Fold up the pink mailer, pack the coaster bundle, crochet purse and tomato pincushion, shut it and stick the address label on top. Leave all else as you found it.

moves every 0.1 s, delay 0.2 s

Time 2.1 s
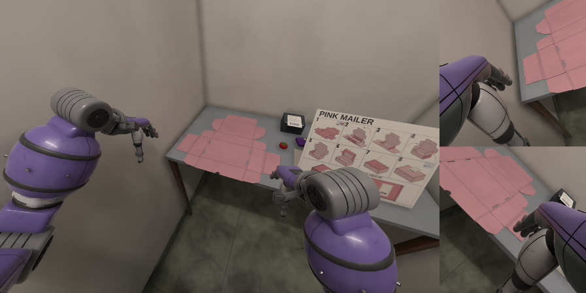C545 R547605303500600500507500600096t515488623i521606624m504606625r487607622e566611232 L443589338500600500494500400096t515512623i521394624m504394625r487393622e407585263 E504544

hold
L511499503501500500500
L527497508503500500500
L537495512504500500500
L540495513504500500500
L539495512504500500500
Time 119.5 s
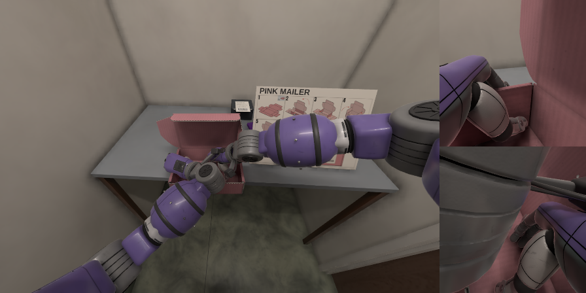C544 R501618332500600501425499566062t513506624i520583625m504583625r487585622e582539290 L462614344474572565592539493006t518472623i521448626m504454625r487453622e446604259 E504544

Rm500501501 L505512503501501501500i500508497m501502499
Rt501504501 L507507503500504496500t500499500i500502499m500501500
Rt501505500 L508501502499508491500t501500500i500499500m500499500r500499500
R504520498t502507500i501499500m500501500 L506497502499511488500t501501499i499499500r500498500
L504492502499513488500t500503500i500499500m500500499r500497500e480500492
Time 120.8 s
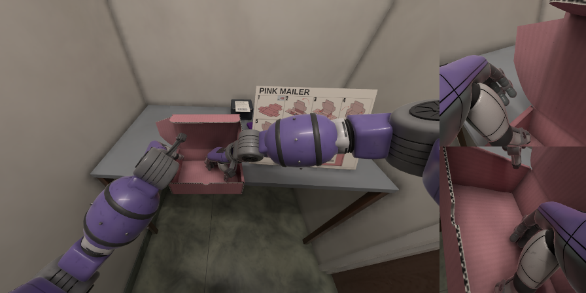C544 R501618332499600501425499566062t514506624i520583625m504583625r487585622e582539290 L461598339527578556585508448056t516492624i521418623m504424624r487425622e426602252 E504544

Rt501511500i500497500 L485495498502517496500t500512498i500489502m500480500r500481500e463485478
Rt501510500 L486495498503516496500i500488500m500484500r500484499e465483477
Rt501508500i500498500 L486495497503516497500i500492498r500490499
Rt501507500i501499500 L487496498502515497500r500494499
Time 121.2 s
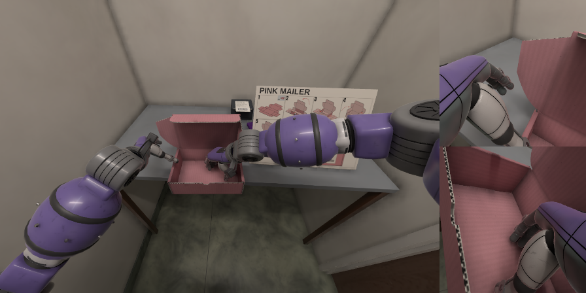C544 R501618332499600500425499566062t514506624i520583625m504583625r487585622e582539290 L456594337544576548569506428096t515511623i521401626m504401626r487401622e411596245 E504544

Rt501506501m500500501 L491498500501510498500
Rt501505501
Ri500500501
hold
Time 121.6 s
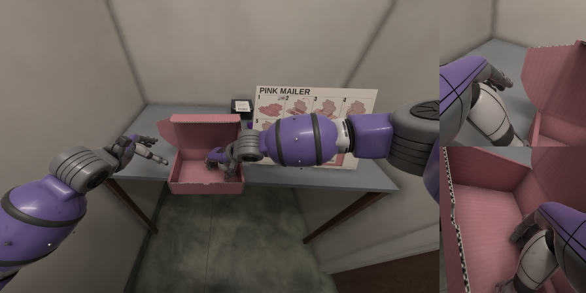C544 R501618332499600501425499566062t514506624i521583625m504583625r487585622e582539290 L452591335554573542556506417096t515512623i521399626m504394625r487393621e399588237 E504544

Rt501505501
hold
Rt501507500i501499500 Le504504498
Rt501509500i501498500m500499500 Le512512497
Rt501510500i501497500 Le519518497
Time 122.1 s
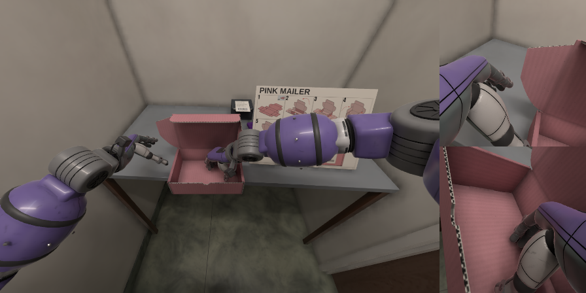C544 R501618332499600501425499566062t514506624i520583625m504583625r487585622e582539290 L452591335554573542556506417096t515512623i521399626m504394625r487393621e399588237 E504544

Rt501509500i500498500 Le522520498
Rt501507500 Le517514499
Ri500499501m500500501
Rt501506501
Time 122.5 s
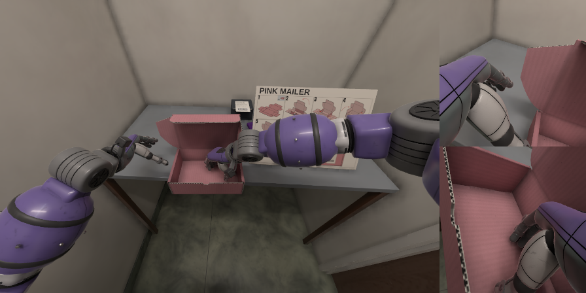C544 R501618332499600501425499566062t514506624i521583625m504583625r487585622e582539290 L452592335555573542556506417096t515512623i521399626m504394625r487393621e406595236 E504544

Rt501505501i501500501
hold
Rm500501500
hold
Rt501507500i500499500
Rt501508500m500499500 L499500501500501499500
Ri500498500 L492497500502505497500
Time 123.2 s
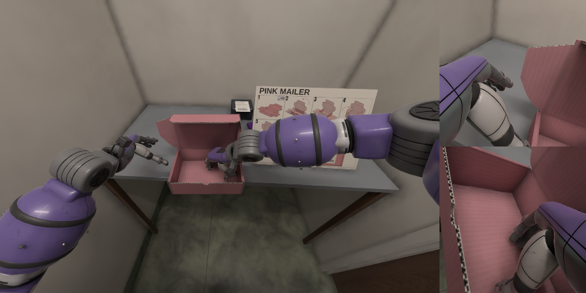C544 R501618332499600501425499566062t514506624i521583625m504583625r487585622e582539290 L452592335554573542556506417096t515512623i521399626m504394625r487393621e408596236 E504544

Rt501507500i500499500 L485494500504511496500
Rt501506501m500500501 L484495503502515495500
L488499508499517494500
Rt501505501 L490501511497517494500
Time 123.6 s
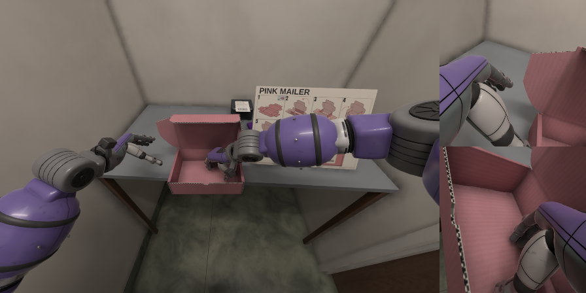C544 R501618332499600501425499566062t514506624i520583625m504583625r487585622e582539290 L448590334562569538546507412096t515512623i521399626m504394625r487393621e403593233 E504544

Ri501500501 L490501512497517494500
L490501512498517494500
L490502512498517494500e499494520
Rt501506500i500499500 L490502512497518494500
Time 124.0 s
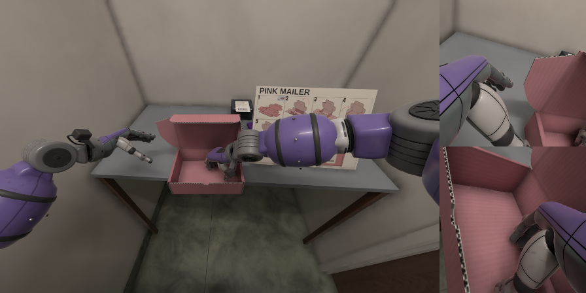C544 R501618332500600501425499566062t514506624i521583625m504583625r487585622e582539290 L444589338575564517522501402096t515512623i521399626m504394625r487393621e394582236 E504544

Rt501507500 L493502511497517493500
L501504508498513490500
L511507505498509486500
Rt501506501 L517509504497507484500
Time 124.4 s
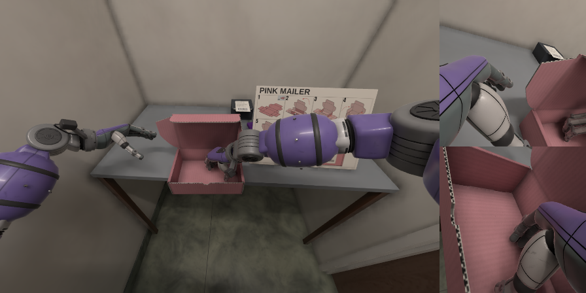C544 R501618332499600501425499566062t514506624i521583625m504583625r487585622e582539289 L441589341583555495496496400096t515512623i521398626m504394625r487393621e395580246 E504544

Ri500500501 L518509503497507483500
Rt501505501 L512507493498504489500
L505504482
Rt501506500 L507501475500495500500
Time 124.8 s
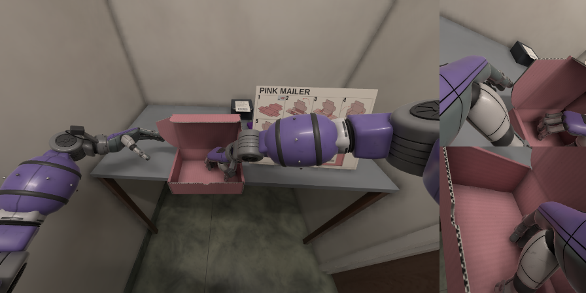C544 R501618332499600501425499566062t514506624i521583625m504583625r487585622e582539289 L448591341592534483484495401096t515512623i521398626m504394625r487393621e403586252 E504544

Rt501507500i500499500 L515499473500490500500i501496499
Rt501508500 L519496479500490502500i501496499
Rt501507501 L520495488500493506500
Rt501506501 L520495493500494508500
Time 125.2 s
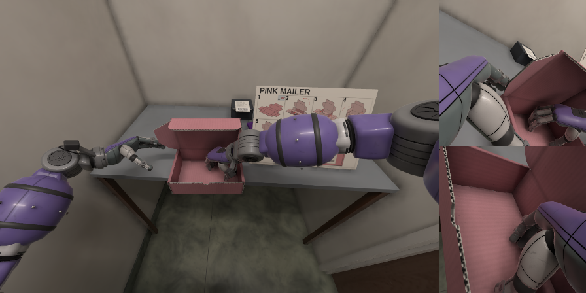C544 R501618332499600501425499566062t514506624i520583625m504583625r487585622e583539289 L453591330594534493494495400096t515512623i520394624m504393625r487393621e401589239 E504544

Ri501500500 L522495494500494508500i501502501
Rt501505500 L530497497502492505500i501504501m501502500
Rt501506500 L538499501505490501500i502505502m501502500
L538499509504494500500i503506502
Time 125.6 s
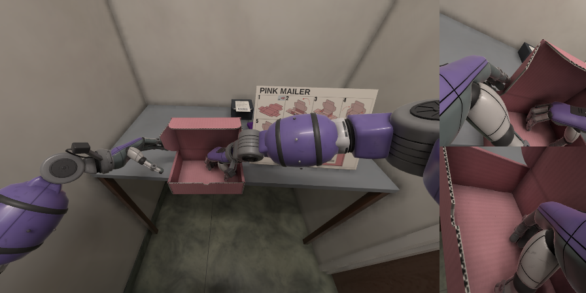C544 R501618332499600501425499566062t514505624i521583625m504583625r487585622e582539289 L461589327589545504506496400096t515513623i520389622m504393625r487393621e397586232 E504544

L534499516i504507503
Rt501505501 L525501524m500499500
L518501528500500500500
Rt501504501 L510501521i500499500
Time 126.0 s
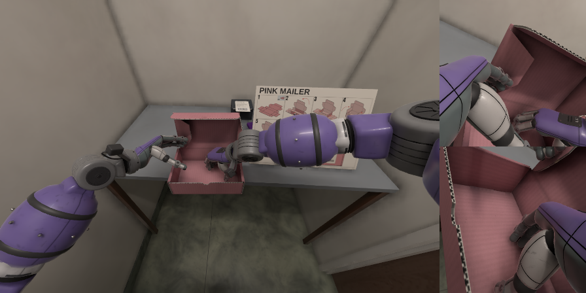C544 R501618332499600501425499566062t514506624i521583625m504583625r487585622e582539290 L475588331589544513514500401096t515513623i522397625m504394625r487393621e404593236 E504544

L503501508i499498499m500498500
L493502490
Rt501505500 L484502475r500498500
Rt501506500 L482501471499503500500i499497499m500497499
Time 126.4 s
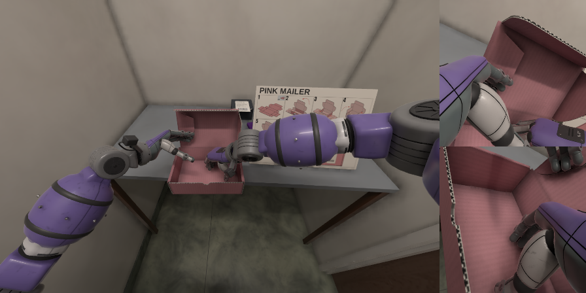C544 R501618332500600501425499566062t514506624i521583625m504583625r487585622e582539290 L479588336589544513514500401096t515512623i522397625m504395626r487394621e409595243 E504544

L485499473497506500500i499495498
L486498474496507500500i500494498m500500499
Rt501505501 L486498475497507500500m500501500
L491499484498505500500
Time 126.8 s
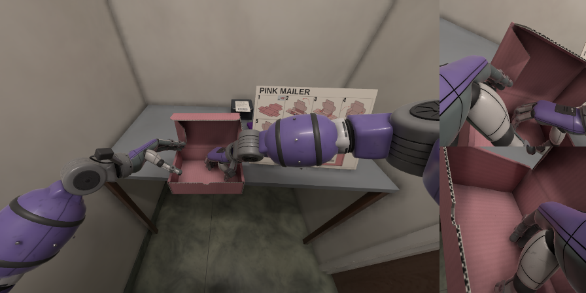C544 R501618332499600501425499566062t514506624i521583625m504583625r487585622e582539290 L472588323589545508509498400096t515512623i521397625m504392625r487393621e400590232 E504544

Li500499500
Rt501504501 Li500501500
hold
hold
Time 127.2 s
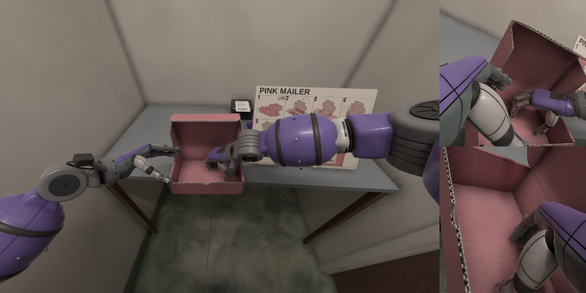C544 R501618332500600501425499566062t514506624i521583625m504583625r487585622e582539290 L469587317589545502504496400096t515513623i521393624m504394625r487393621e394584227 E504544

Rt501506500i500499500
Rt501507500
Rt501508500
Rt501507501
Rt501506501
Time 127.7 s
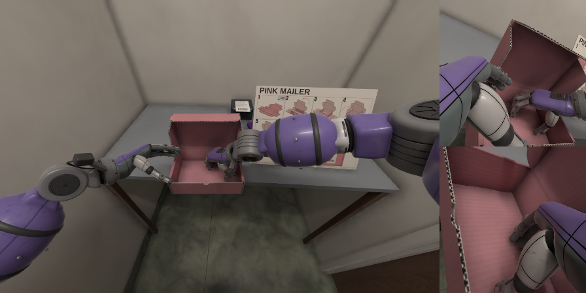C544 R501618332500600501425499566062t514506624i521583625m504583625r487585622e582539290 L469587317589545502504496400096t515513623i521394624m504394625r487393621e394584227 E504544

Rt501505501i500500501
hold
Rt501506500i500499500
Rt501507500
Rt501508500i500498500
hold
Rt501507501i500499501
Rt501506501
Rt501505501
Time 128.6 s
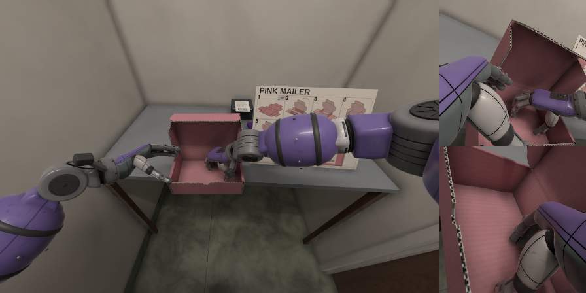C544 R501618332499600501425499566062t514506624i520583625m504583625r487585622e582539290 L468587317589545502504496400096t515513623i521394624m504394625r487393621e394584227 E504544

Ri501500500
Rt501507500i501499500
Rt501508500i500498500
hold
Ri500499500
Rt501506500
hold
Rt501505501i500500501
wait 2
Rm500501500
Rt501506500i501499500
Rt501508500m501500500
Ri500498500m500499500
Ri500498500
Rt501506501m500500501
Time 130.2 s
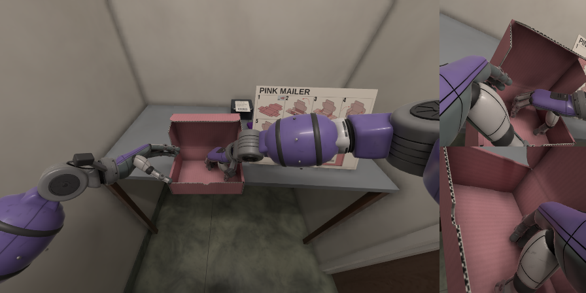C544 R501618332499600501425499566062t514506624i520583625m504583625r487585622e582539289 L469587317589545502504496400096t515513623i521394624m504394625r487393621e394584227 E504544

Ri500499501
Rt501505501
hold
Rt501506500
Rt501508500i500498500
Rt501509500
hold
R504515497t501506501i501500500m500501500r500501500 L501501501500501502500t500489502i500510502m500505501r500505500
R507503494498501499500t501498502i500507501m500508501r500508501 L505501500502503509500t500484502i500515502m500511501r500511500
R509489491498502499500t501486501i500513501m500516501r500517501 L509501499503505514500t500483501i500516501m500512500r500512500
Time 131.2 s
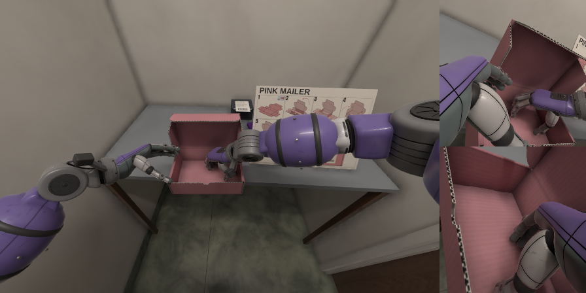C544 R501618332499600501425499566062t514506624i520583625m504583625r487585622e582539289 L468587317589545502504496400096t515513623i521394624m504394625r487393621e394584227 E504544

R507476489499502499500t501479499i500519499m500516500r500520500 L511501498504506516500t500488500i500511500m500511500r500512500
R504468489m500515499r500514499e510478495 L511500497504507517500t500489500i500511500m500511500r500512500
R502469488t500493498e509477495 L510501496504507517500t500487500i500512500m500512500r500512500
R502472487m500504500e507481495 L510502497504506517500t500486500i500511500m500512500r500512500
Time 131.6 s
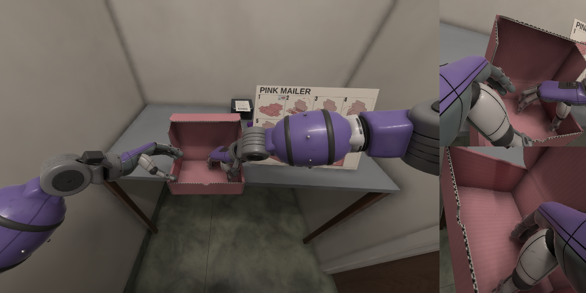C545 R504613328500600499426501568088t515495625i521598626m504598626r487601623e586536287 L471588316580560498498500400071t515495624i521412625m504406625r487406622e392581232 E504544

R505476485e510485493 L511503497503504516500t500489500i500512500m500512500r500512500
R510480484500498500500e514486490 L512504496502502517500t500491500i500507500m500512500r500512500
R518489483499497500500 L513507494500499517500t500498500i500506500m500512500r500511500
R525493482500496500500 L514509495499495517500t500498500i500504500m500506500r500505500
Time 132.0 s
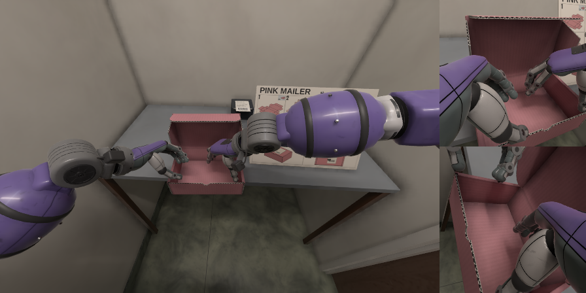C545 R505600322501600499426501568096t515488623i521604625m504607625r487607622e591527284 L475589314562579496488504401042t515480625i521425626m504421626r487421622e393579241 E504544

R527496481500496500500 L514511495499493517500t500499499m500501499r500504500
R527496481499496500500 L514511495499494517500t501486497i500509498m500502499
R527496481499496500500 L514512495499495517500t500498500i500501500m500502500
R527496481e523495474 L515513497500496518500t500493499i500504499m500503500
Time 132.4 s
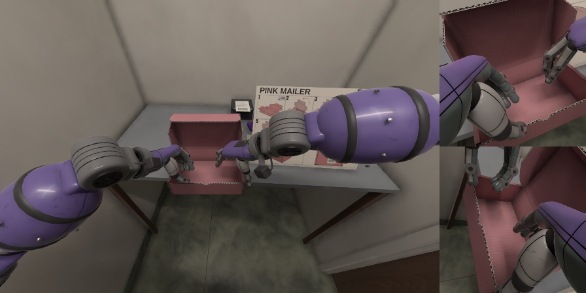C545 R515596315501600500423501564096t515488623i521604625m504607625r487607622e601524276 L480594312540592499494501400030t515476624i521432626m504431625r487431622e401583253 E504544

R528497482499504500500 L516516498500498519500t499505501i500496500m500501500
R528497483499509500500 L513519499500499516500i500497500
R528498483500511499500 L507521499500500508500
R525497484500511499500 L502520500
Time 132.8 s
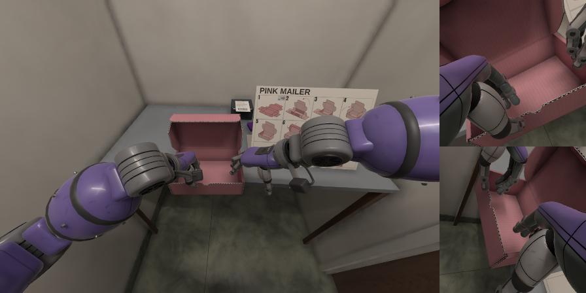C545 R527595306500600499422501563096t515488623i521604625m504607625r487607622e612524265 L486600311515599500499500400020t515469623i521436625m504433625r488432622e415587265 E504544

R520497488500508500500 L500517500
R513499492499505500500 L500512499500500500500
R507500496 L500507500
hold
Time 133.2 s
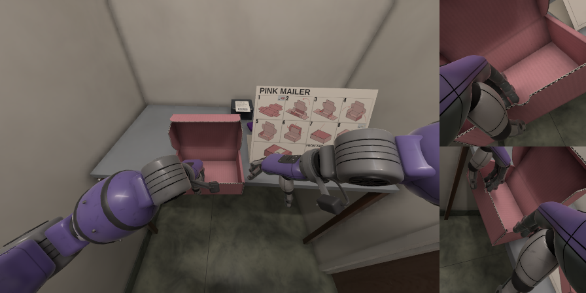C545 R537593300500600499433501574096t515488623i521604625m504607625r487607622e620526252 L487608311508600500499500400025t515473624i521433625m504433625r488432622e417590264 E504544

hold
hold
hold
hold
L500499499
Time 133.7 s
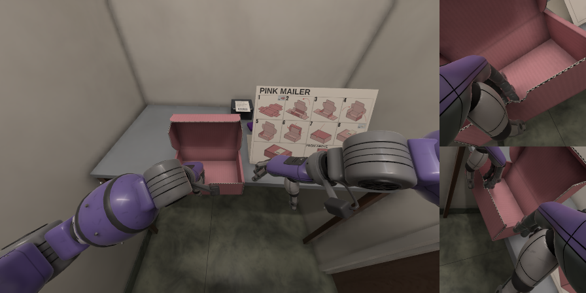C545 R539593299500600498434502575096t515488623i521604625m504607625r487607622e621527250 L487610311507600500500500400025t515473624i521433625m504433625r488432622e417590263 E504544

L500498498
L500499499
hold
hold
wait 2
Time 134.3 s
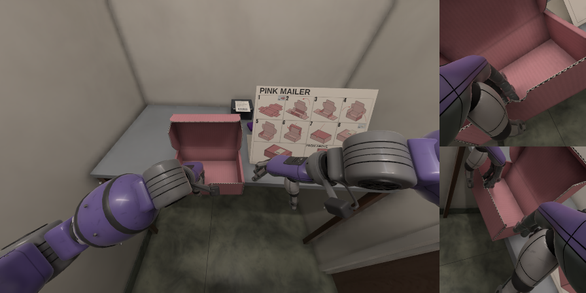C545 R539593299500600498434502575096t515488623i521604625m504607625r487607622e621527250 L487610310507600500500500400025t515473624i521433625m504433625r488432622e417590263 E504544

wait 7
Lt500497500i500503500m500503500r500504500
Lt500496500i500504500m500504500r500505500
Lm500504500r500505500
Lt500497500i500504500m500504500r500505500
Lt500497500i500504500m500504500r500505500
Li500504500m500504500r500505500
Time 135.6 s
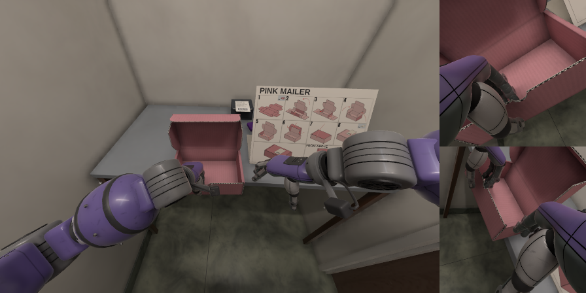C545 R539593299500600498434502575096t515488623i521604625m504607625r487607622e621527250 L487610310507600500500500400018t515470624i521436625m504437625r488438622e417590263 E504544

Lt500497500i500504500m500504500r500505500
Lt500497500i500504500m500504500r500505500
Lt500497500i500504500m500504500r500505500
Lt500497500i500504500m500505500r500501500
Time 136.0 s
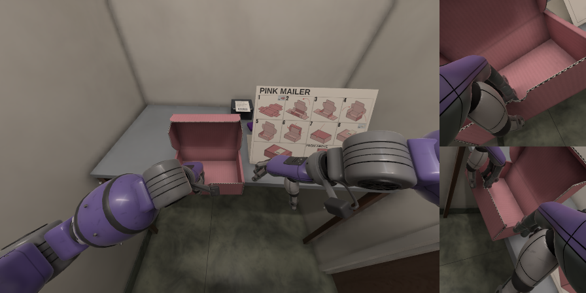C545 R539593299500600498434502575096t515488623i521604625m504607625r487607622e621527250 L487610310507600500500500400010t515467624i521441625m504442625r487443622e417590263 E504544

Lt500497500i500504500m500505500
Lt500497500i500505500m500504500
Lt500496500m500499500
Lt500494499i500503499m500502499r500502499
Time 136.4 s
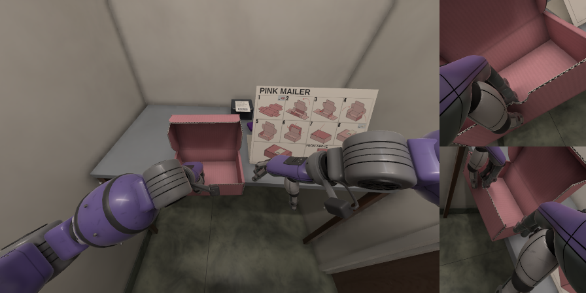C545 R539593299500600498434502575096t515488623i521604625m504607625r487607622e621527250 L487610310507600500500500400002t515463624i521446625m504447626r487445622e417590263 E504544

Lt502484494i499508496m500505497r500503499
Lt503475488i499513493m500508496r501504498
L496500503t503474488i499515493m500508496
L485500514500501500500i498515493m501509496
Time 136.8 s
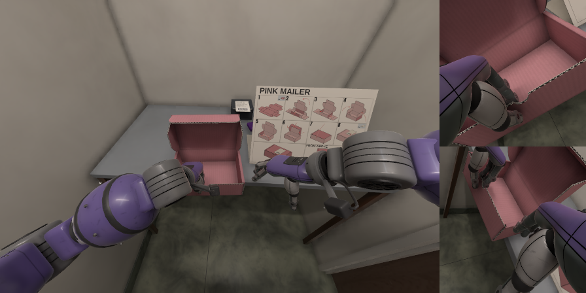C545 R539593299500600498434502575096t515488623i521604625m504607625r487607622e621527250 L487610310507600500500500400000t515461624i521448625m504447625r487447621e417590263 E504544

L474500523
L471500526500501500500
L470500527500501500500r500501500e478483498
L471499527500501500500
